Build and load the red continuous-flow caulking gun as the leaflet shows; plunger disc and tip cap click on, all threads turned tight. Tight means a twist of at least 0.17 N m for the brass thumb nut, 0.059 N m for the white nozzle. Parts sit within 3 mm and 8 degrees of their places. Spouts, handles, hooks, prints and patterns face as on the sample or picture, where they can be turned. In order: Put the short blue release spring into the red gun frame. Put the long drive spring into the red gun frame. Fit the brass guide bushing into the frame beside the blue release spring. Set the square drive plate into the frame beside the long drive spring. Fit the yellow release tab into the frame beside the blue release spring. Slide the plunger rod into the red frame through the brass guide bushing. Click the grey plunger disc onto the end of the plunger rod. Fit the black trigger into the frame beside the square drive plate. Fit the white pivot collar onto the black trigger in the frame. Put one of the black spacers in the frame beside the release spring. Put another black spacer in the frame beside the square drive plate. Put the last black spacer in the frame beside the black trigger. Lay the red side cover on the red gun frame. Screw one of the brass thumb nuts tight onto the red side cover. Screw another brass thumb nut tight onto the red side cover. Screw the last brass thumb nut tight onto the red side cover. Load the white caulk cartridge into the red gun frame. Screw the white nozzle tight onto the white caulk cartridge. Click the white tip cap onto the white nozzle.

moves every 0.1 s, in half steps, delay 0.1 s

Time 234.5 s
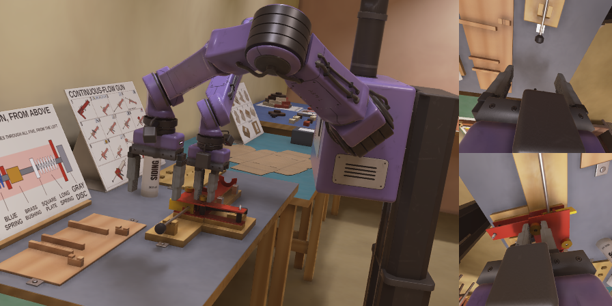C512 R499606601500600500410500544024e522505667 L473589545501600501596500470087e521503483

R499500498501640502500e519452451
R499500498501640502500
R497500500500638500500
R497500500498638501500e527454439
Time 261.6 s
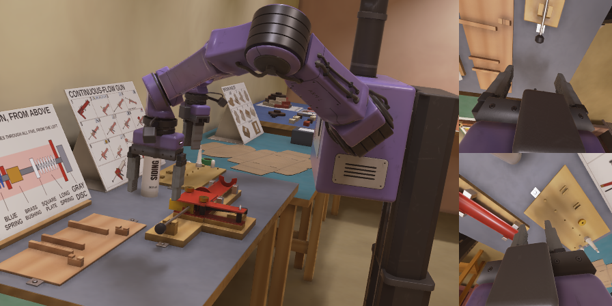C512 R485592687500600499439501580038e562515713 L473589545501600501596500470087e521503483

R485522595501452502500
R485526595501452502500
R484528594501452502500
R484532594500452500500e488524502
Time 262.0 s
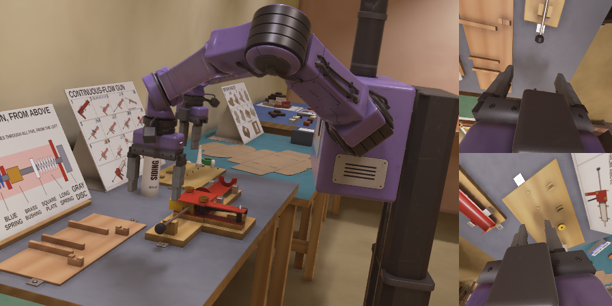C512 R483596704500600499420500560038e563520715 L473589545501600501596500470087e521503483

R484538591502452499500e482526500
R485548588503456500500
R485554580501462502500
R489552561501474502500
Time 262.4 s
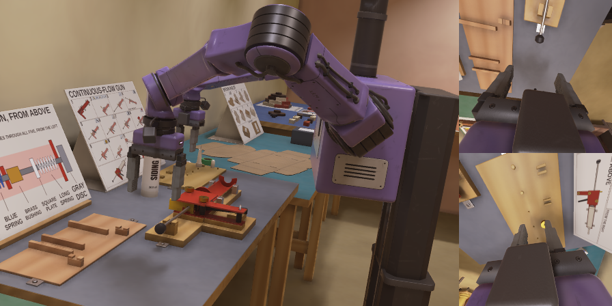C512 R480603719501600499406501535038e560524715 L473589545501600501596500470087e521503483

R494542539
R497526518501494502500
hold
hold
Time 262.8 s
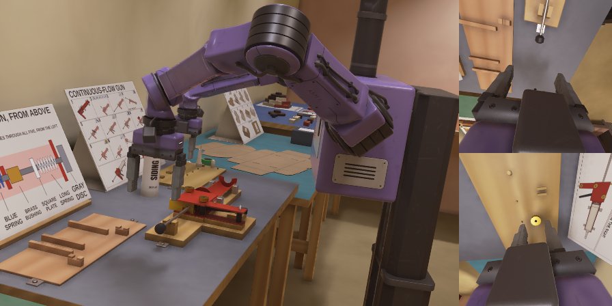C512 R479611728500600500403501524038e557527714 L473589545501600501596500470087e521503483

hold
R499506498
R500516500
R500532500
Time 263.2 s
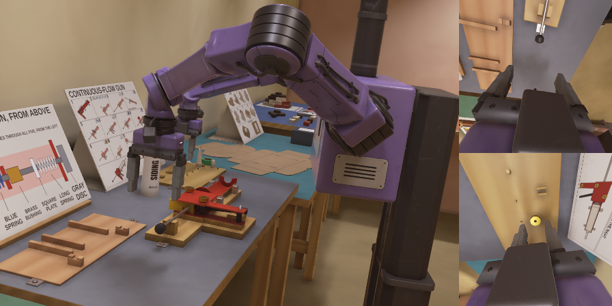C512 R479611728500600500403500523038e557528714 L473589545501600501596500470087e521503483

R500542500
R500544500
R500538500
R500526500
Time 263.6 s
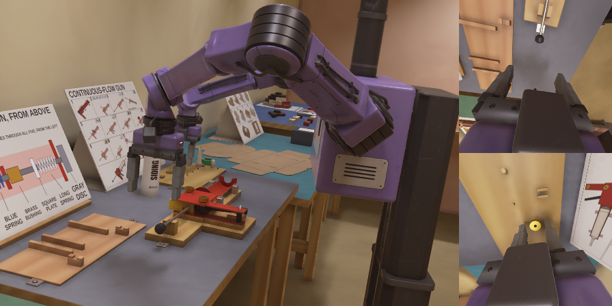C512 R479617728500600500403500523038e554529714 L473589545501600501596500470087e521503483

R502516499
hold
hold
hold
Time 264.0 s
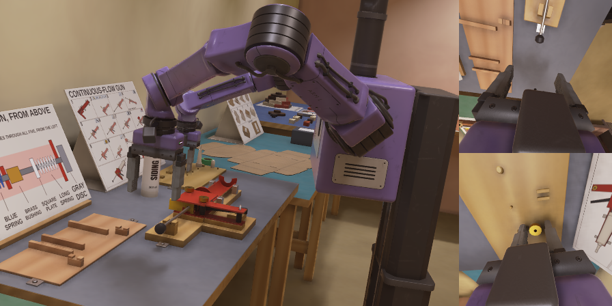C512 R479621728500600500403500523038e553530713 L473589545501600501596500470087e521503483

R500500500500500500481
hold
hold
hold
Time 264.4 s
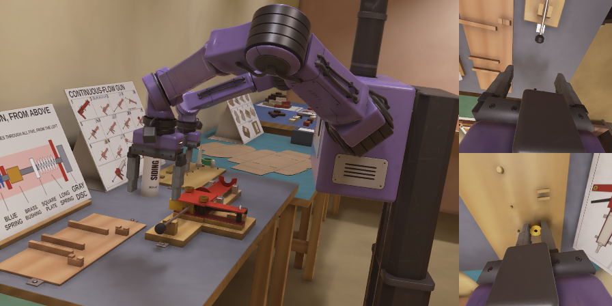C512 R479621728500600500403500523023e553530713 L473589545501600501596500470087e521503483

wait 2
R500492500500500500492
R502480496500498500500
R506462482500496500500
R512448464500490500500
